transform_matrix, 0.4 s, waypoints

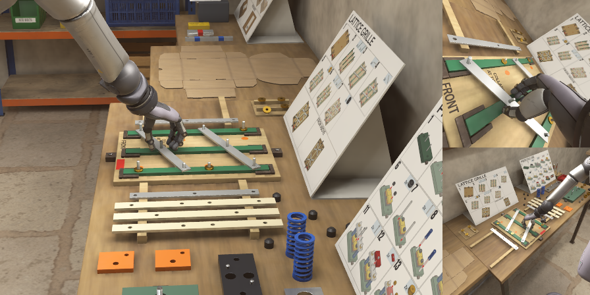R 455 -216 34, -3 14 -99, 98 19 0, 28, tips 13 19 105, 18 60 105, 4 59 105, -10 60 102. Base. Camera 113 -1562 628, 30 86 -40, 94 -33 1
matrix: -0.188 0.982 -0.027 0.455 0.972 0.190 0.136 -0.216 0.139 -0.001 -0.990 0.034; gripper: 0.028; thumb: 0.013 0.019 0.105; index: 0.018 0.060 0.105; middle: 0.004 0.059 0.105; ring: -0.010 0.060 0.102
base: 0.000 0.000 0.000

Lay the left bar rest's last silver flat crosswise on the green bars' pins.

matrix: -0.353 0.934 -0.046 0.470 0.926 0.356 0.124 -0.193 0.132 0.002 -0.991 0.072
